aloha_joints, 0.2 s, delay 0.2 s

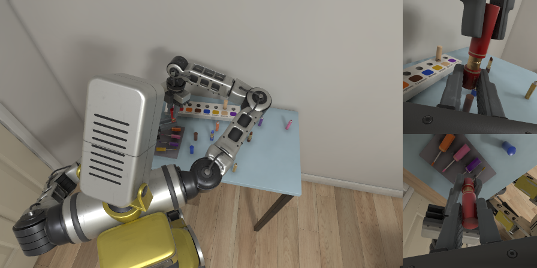R joints 104 59 -91 108 -68 94 111, 393 -223 210, -11 18 -98, -87 -50 0, 18. L joints 46 7 -68 86 -61 26 -72, 393 -223 149, -2 -100 0, -100 2 0, 18. Torso joints 354. Base. Camera -216 -89 999, 50 -22 -84, -35 -94 3
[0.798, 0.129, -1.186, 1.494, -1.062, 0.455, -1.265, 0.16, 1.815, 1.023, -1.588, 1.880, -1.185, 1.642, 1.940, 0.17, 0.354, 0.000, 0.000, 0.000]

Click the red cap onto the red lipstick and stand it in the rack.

[0.798, 0.129, -1.186, 1.494, -1.062, 0.455, -1.265, 0.00, 1.795, 1.029, -1.596, 1.890, -1.204, 1.620, 1.936, 0.00, 0.354, 0.000, 0.000, 0.000]
